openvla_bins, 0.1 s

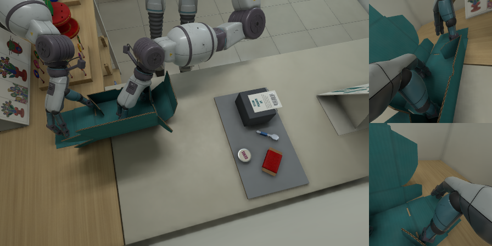R -399 -19 823, 23 55 80, -51 77 -38, 118, tips 19 -10 152, 30 128 154, 6 129 154. L -203 -56 880, -5 41 91, 51 -78 38, 98, tips 21 2 153, 30 -114 155, 5 -117 154. Base. Camera 1633, 4 -40 -92

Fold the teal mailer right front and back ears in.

123 133 125 126 129 117 255 128 128 128 128 128 128 128 128 128 128 128 128 128 128 128 202 128 128 128 128 128 128 128 128 128 128 128 128
